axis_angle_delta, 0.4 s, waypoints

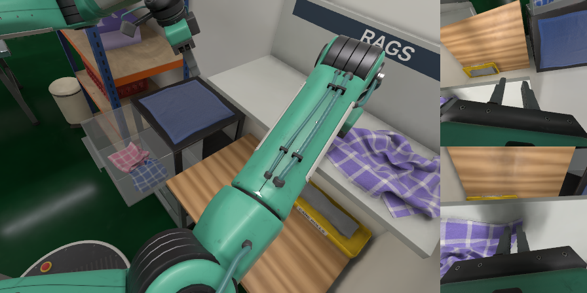R 844 -128 1216, 29 12 -95, -39 92 0, 12. L 649 137 1270, 37 -6 -93, 17 99 0, 32. Base. Camera 464 -350 1575, 34 56 -76, 90 -42 9

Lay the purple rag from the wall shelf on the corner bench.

right position: -0.9 3.2 -0.2; rotation: 0.61 0.77 0.16 0.2
left position: 0.0 0.0 0.0
base: 0.0 0.0 0.0
